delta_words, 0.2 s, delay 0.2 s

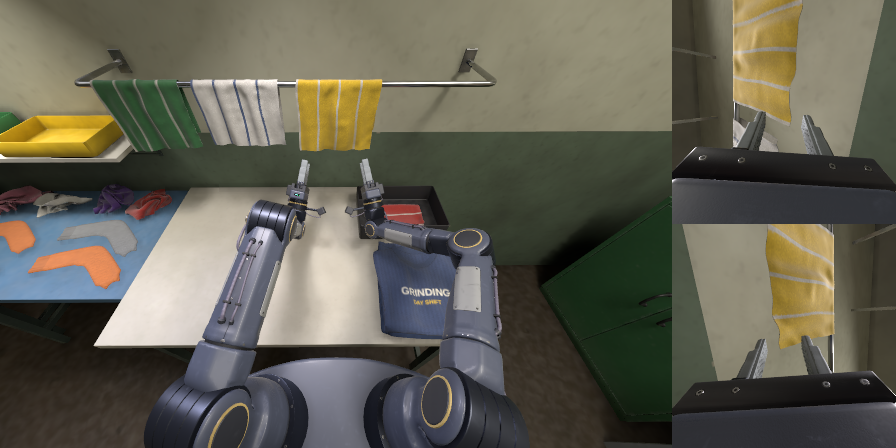R 97 473 683, -22 -68 70, 1 -72 -70, 45. L -105 477 682, 20 -68 70, 0 72 70, 47. Base. Head 0 49. Camera 1602, 0 75 66, 100 0 0

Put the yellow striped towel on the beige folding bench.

R up 30 away 33 tipaway 3 L up 30 away 34 tipaway 3 close 3 B500500500 E501500
